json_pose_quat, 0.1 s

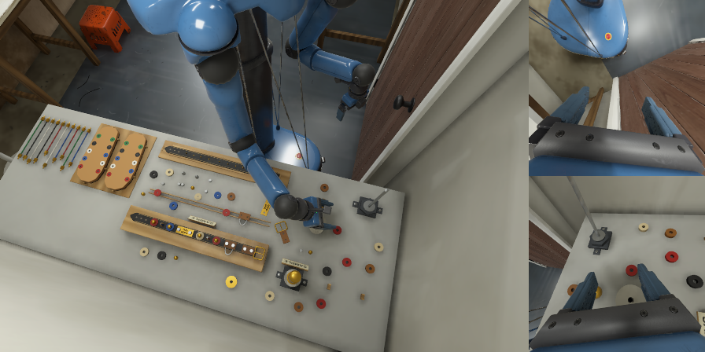R 530 -129 911, 41 59 -70, 83 -56 0, 72. L 236 238 876, 0 0 -100, 0 100 0, 94. Base. Camera 607 -420 1953, -30 18 -94, 59 80 -4
{"right": {"position": [0.530, -0.129, 0.911], "rotation": [0.181, -0.815, -0.430, -0.344], "gripper": 0.072}, "left": {"position": [0.236, 0.238, 0.876], "rotation": [0.000, 0.000, 1.000, -0.002], "gripper": 0.094}, "base": [0.000, 0.000, 0.000]}

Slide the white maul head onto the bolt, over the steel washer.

{"right": {"position": [0.526, -0.159, 0.917], "rotation": [0.180, -0.815, -0.431, -0.343]}, "left": {"position": [0.237, 0.238, 0.876]}}
